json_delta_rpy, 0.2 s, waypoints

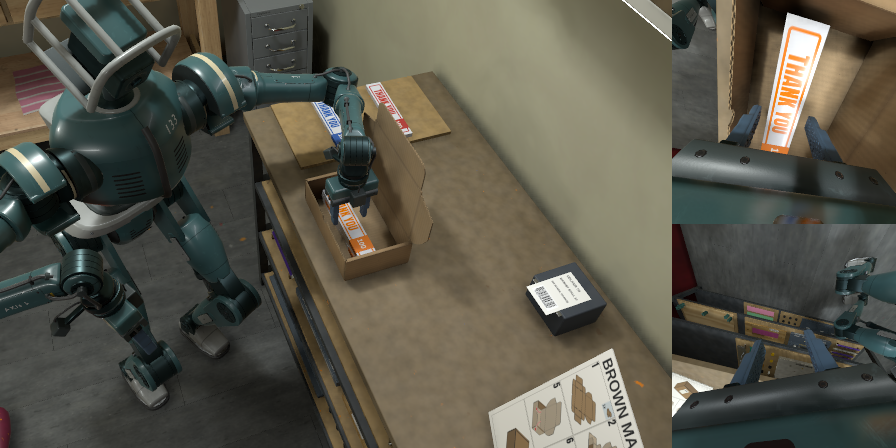R 384 -241 970, 18 18 -97, -98 1 -18, 55. L 403 313 880, -1 0 -100, 41 91 0, 62. Base. Camera 1029 -470 2039, -41 49 -77, 73 69 5

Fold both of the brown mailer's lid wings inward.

{"right": {"position": {"x": -0.1, "y": -0.2, "z": 0.0}}, "left": {"position": {"x": -14.8, "y": 2.0, "z": 38.3}, "rotation": {"roll": 0.1, "pitch": 0.3, "yaw": -0.3}}}
